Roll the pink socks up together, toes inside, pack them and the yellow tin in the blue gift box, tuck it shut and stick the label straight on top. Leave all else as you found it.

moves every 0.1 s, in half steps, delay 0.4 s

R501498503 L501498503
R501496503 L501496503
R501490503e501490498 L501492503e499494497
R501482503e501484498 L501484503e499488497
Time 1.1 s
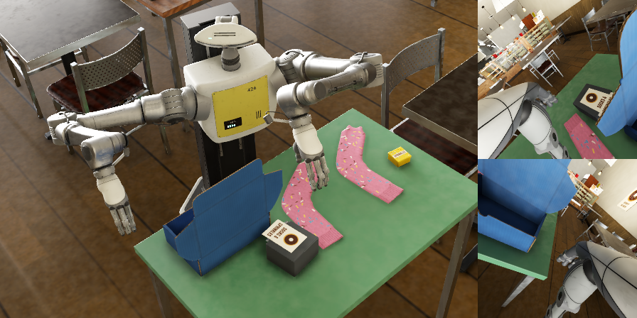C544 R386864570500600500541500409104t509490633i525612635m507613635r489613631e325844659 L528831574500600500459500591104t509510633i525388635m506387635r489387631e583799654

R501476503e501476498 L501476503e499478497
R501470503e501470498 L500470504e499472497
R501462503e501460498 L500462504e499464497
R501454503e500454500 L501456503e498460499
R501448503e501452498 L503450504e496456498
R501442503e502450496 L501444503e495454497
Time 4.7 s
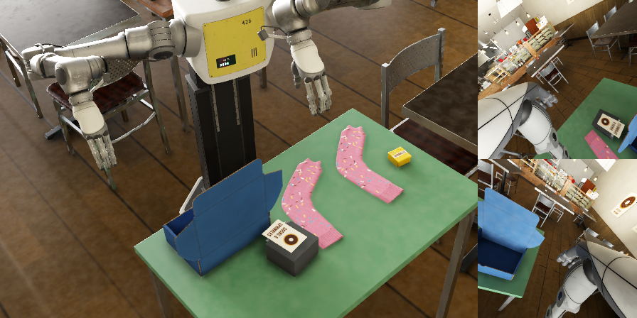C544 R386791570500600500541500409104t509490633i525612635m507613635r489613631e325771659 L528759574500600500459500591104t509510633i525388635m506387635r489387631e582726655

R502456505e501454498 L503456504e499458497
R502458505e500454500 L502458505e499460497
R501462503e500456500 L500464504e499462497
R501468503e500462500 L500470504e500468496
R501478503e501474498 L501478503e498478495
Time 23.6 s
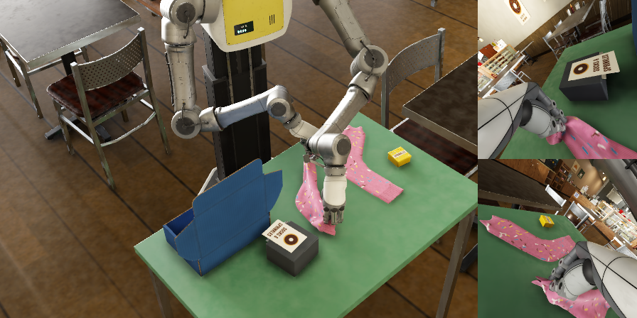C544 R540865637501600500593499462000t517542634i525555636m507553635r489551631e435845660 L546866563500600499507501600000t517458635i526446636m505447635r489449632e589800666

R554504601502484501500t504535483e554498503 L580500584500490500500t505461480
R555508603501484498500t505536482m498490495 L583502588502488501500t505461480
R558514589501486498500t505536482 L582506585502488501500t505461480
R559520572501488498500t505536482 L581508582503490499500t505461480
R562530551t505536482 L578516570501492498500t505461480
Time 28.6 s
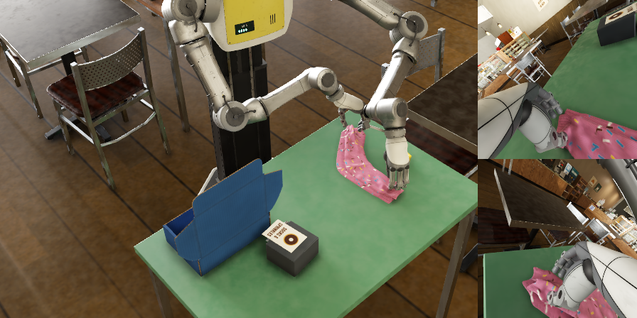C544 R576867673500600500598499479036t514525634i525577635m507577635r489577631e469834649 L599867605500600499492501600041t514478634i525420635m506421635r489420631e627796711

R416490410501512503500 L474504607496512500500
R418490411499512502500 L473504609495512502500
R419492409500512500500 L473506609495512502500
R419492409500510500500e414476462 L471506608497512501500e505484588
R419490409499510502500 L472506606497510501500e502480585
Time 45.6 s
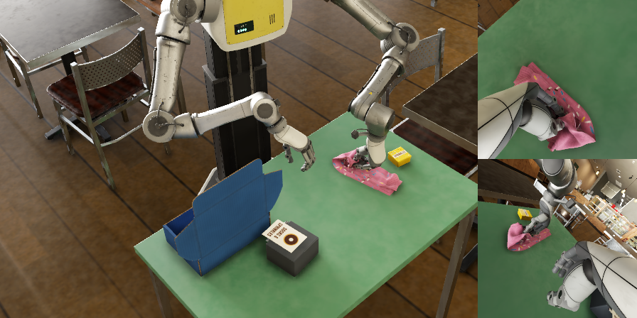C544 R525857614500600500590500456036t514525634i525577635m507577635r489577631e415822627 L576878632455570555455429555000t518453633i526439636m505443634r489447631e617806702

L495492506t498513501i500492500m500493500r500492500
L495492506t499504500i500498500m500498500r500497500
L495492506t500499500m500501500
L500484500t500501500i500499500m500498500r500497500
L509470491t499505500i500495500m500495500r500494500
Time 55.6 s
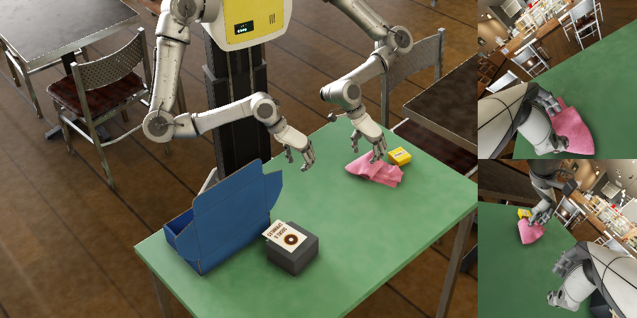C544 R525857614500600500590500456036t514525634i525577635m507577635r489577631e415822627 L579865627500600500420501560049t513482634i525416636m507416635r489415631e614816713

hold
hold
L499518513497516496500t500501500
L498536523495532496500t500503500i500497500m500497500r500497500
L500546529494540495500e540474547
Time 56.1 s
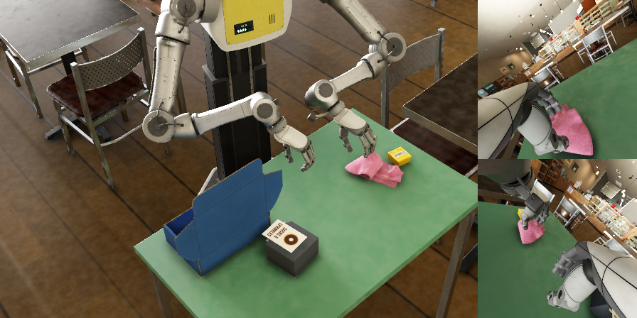C544 R525857614500600500590500456036t514525634i525577635m507577635r489577631e415822627 L576865630519597485422524558049t513482634i525416636m507416635r489415631e610820713

L501546527494540495500e538472542
L501540521495532496500
L503534512496524498500
L504526502
L504520495
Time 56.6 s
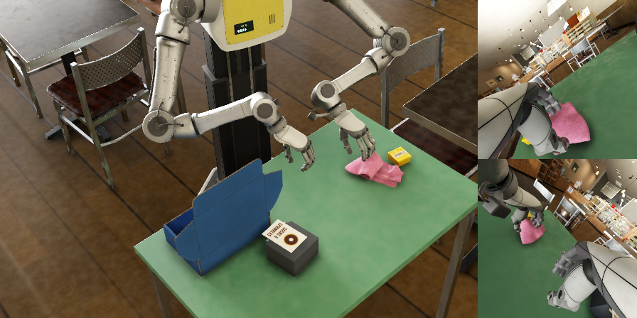C544 R525857615500600500590500456036t514525634i525577635m507577635r489577631e415822627 L576873634519596477439529574055t513484634i525414636m507413635r489413631e616816721

L506516492
L506516492t500497500i500502500m500502500r500502500
L505512494504500502500t501494500i500505500m500505500r500505500
L502506496506500505500i500505500
L504504497508500506500t501496500i500505500m500505500r500505500
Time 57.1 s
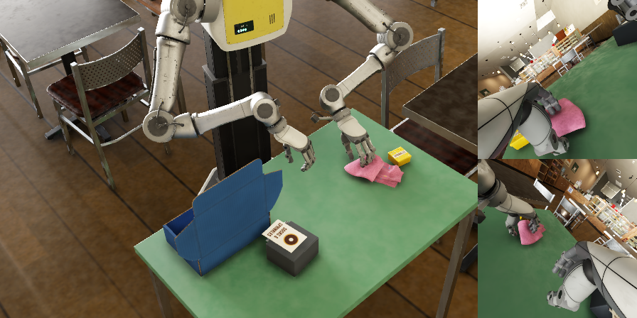C544 R525857614500600500590500456036t514525634i525577635m507577635r489577631e415822627 L577879634517595474448531579055t513485634i525413635m507413635r489413631e618815724

L504504497506500505500t501496500i500505500m500505500r500505500e508488488
L503504499505500503500i500505500m500505500r500505500e505490489
L500504500505500503500t501497500i500506500m500505500r500505500
L500504500505500503500t501496500i500506500m500504500r500505500
L500504500505500504500i500506500m500504500r500505500
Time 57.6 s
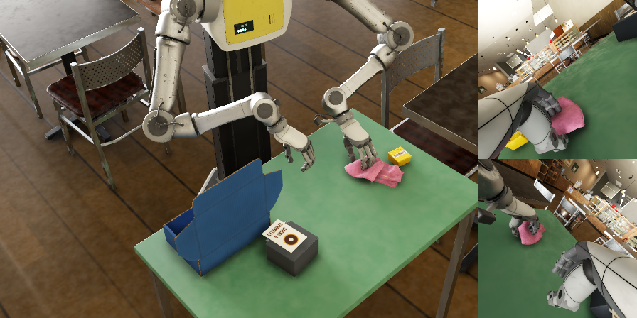C544 R525857614500600500590500456036t514525634i525577635m507577635r489577631e415822627 L578881633513597479447525581041t514477634i525420636m507420635r489420631e619814723

L502504501506500505500t501496500i500506499m500504500r500505500
L501506503t501496500i500507499m500504500r500505500
L501506503505500503500m500504501r500506500
L501508503507500503500t501496500i500505500m500503501r500506500
L501508503t501496500i500505500m500503501r500506500
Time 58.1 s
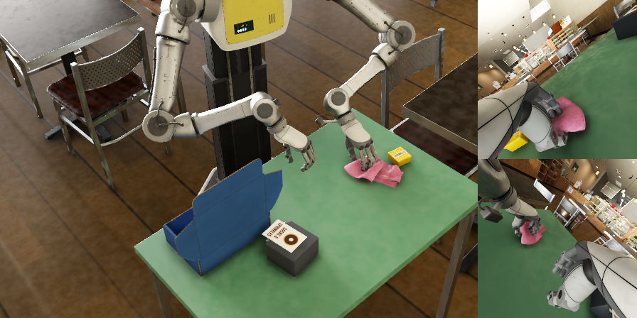C544 R525857615500600500590500456036t514525634i525577635m507577635r489577631e415822627 L579881632511598482446521582032t515473634i525425636m507424635r489425632e620812722

L501508503507500503500t501496500i500505500m500504501r500507499
Lt501496500i500506500r500507499
L501510503506500505500t501496500i499507500m500504501r500507499
Lt501495500i499507500m500504501r500506499
L500510504506500505500t501495500i499503499m500499501r500507499
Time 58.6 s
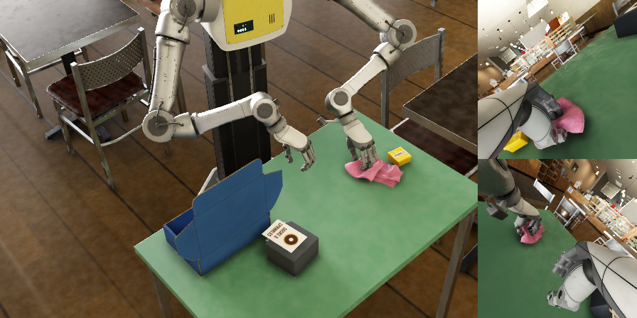C544 R525857614500600500590500456036t514525634i525577635m507577635r489577631e415822627 L579881632510598485446518582023t515469634i525430636m507429635r489431632e620811721

L500510504t501494500i500502499
L500512504507500503500t501493500r500507499
L502510505t501492499r500502499
L503506504506498505500t501490497i499507498m500501500r500503499
L512486499514494513500t503477491i498515495m499505499r500505498
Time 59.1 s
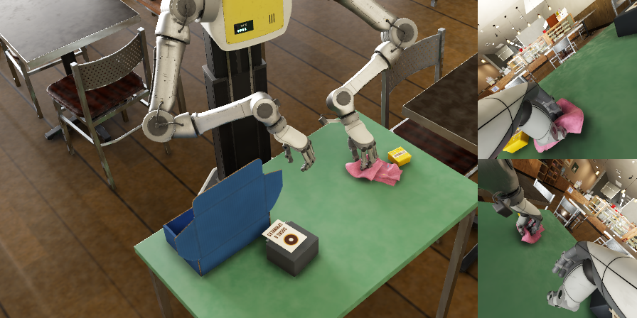C544 R525857615500600500590500456036t514525634i525577635m507577635r489577631e415822627 L579881631507599488446514583017t516466635i525433636m507432634r488436632e621810720

L521466492522488519500t504466485i497522492m499509498r501507497e524458476
L529458485525486523500t504466483i497522491m499509497r501507497e528446469
L532456480524484524500t504467484
L534466479526484525500t504467484
L539476479527484526500t504467484
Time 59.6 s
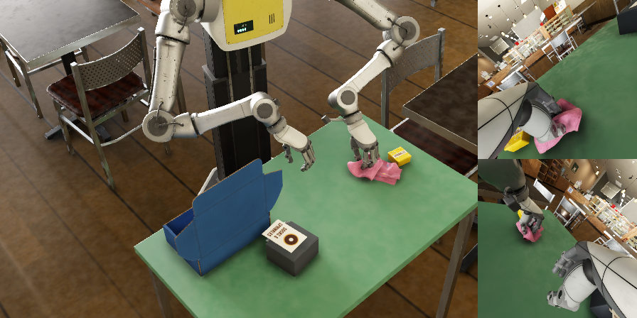C544 R525857614500600500590500456036t514525634i525577635m507577635r489577631e415822627 L582878631500600497442502581008t517459634i525436635m506434634r488439632e624806718

L542486476527484526500t504467484m500508497
L543492474527482526500t504466483
L543500474526482525500t504466483
L545506475526484525500t504466483
L545516475526484525500t504466483
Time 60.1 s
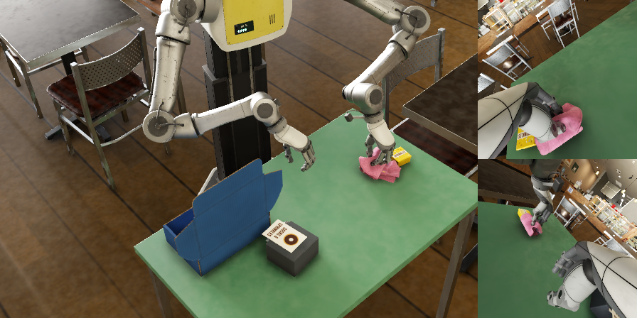C544 R525857614500600500590500456036t514525634i525577635m507577635r489577631e415822627 L590871626476595518434471569006t517459634i527438635m506435634r489440631e628794711

L544524477526484525500t504466483
L544528477524484524500t504466483
L542528478523484522500t504466483
L525516485516490514500t504466483
Lt504466483
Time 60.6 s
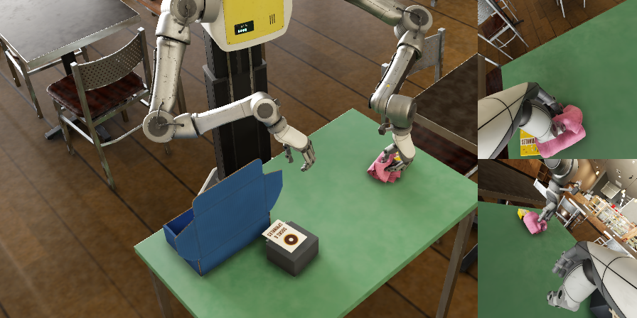C544 R525857614500600500590500456036t514525634i525577635m507577635r489577631e415822627 L601874620451580533436441549005t517459634i527439635m506436634r489440631e626791701

Lt504466483
L500498504t504466483
Lt504466483
Lt504466483
Lt504466483
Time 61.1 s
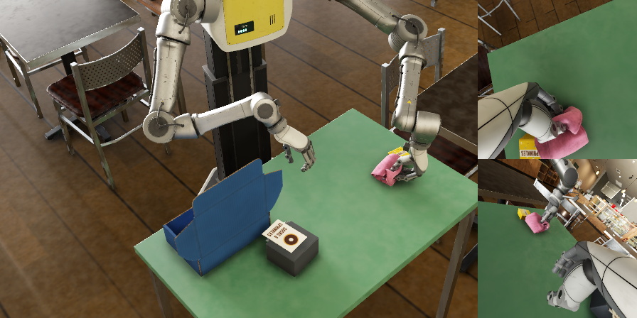C544 R525857614500600500590500456036t514525634i525577635m507577635r489577631e415822627 L606877616440570538441429537005t517459634i527439635m506436634r489441631e621792692

Lt504466483
Lt504466483
Lt504466483
Lt504466483
Lt504466483
Lt504466483
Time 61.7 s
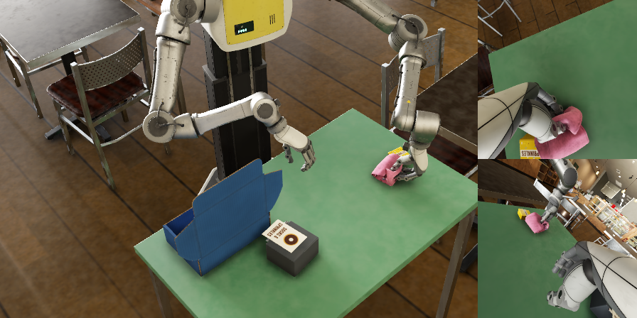C544 R525857614500600500590500456036t514525634i525577635m507577635r489577631e415822627 L606878617440571538440429537005t517459634i527439635m506436634r489441631e621792692

Lt504466483
Lt504466483
Lt504466483
Lt504466483
Lt504466483
Lt504466483
Lt504466483
Lt504466483
Lt504466483
Lt504466483
Lt504466483
Lt504466483
Lt504466483
Lt504466483
Lt504466483
Lt504466483
Lt504466483
Lt504466483
Lt504466483
Rt499497500i500503500m500503500r500504500 L496496503t503470486i495516493m500506498r500501499
Rt499493500i500507500m500507500r500507500 L496494505t501486494i497505497m500500499r500495500
Rt498490500i500510500m500510500r500510500 L494494504t498506499i498492500m500493501r500490500
Rt498489500i500511500m500511500r500511500 L493492506t498514500i499488500m500491501r500490500
Rt498489500i500511500m500511500r500511500 L493492506t497516501i499489501m500492502r499488501
Rt498489500i500511500m500511500r500511500 L493490506t498513501m500496501r500493501
Rt498489500i500511500m500511500r500511500 L493490506t499504500i500498500
Rt498489500i500511500m500511500r500511500 L493492506t500499500i500501500
